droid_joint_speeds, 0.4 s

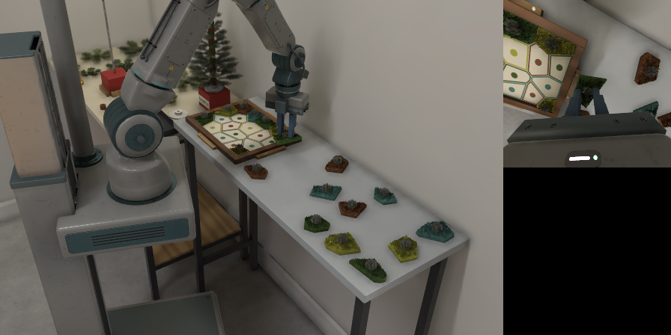R joints -12 29 14 116 -12 36 -15, 469 183 861, 0 -1 -100, 76 -65 0, 21. Torso joints 480. Camera 96 -1091 1621, 17 81 -55, 98 -21 -1

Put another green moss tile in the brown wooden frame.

[-0.29, 0.09, 0.05, -0.09, -0.08, -0.01, 0.15, 0.84, 0.000]
